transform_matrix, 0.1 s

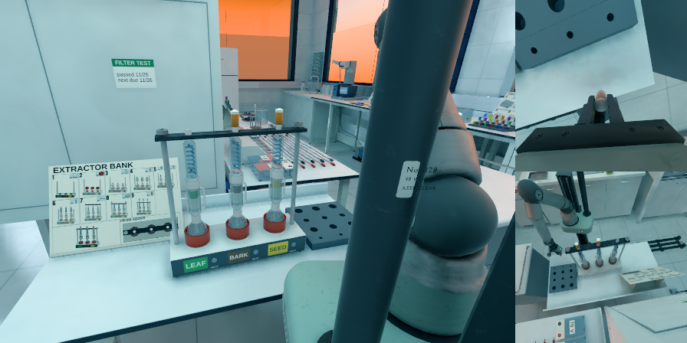R 365 -82 80, 0 0 -100, 0 -100 0, 21. Base. Camera -281 272 569, 93 0 -36, 0 -100 1
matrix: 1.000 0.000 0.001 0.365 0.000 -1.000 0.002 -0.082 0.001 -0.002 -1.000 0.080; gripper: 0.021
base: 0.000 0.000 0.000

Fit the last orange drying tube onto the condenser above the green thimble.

matrix: 1.000 0.000 -0.001 0.365 0.000 -1.000 0.001 -0.072 -0.001 -0.001 -1.000 0.121; gripper: 0.000
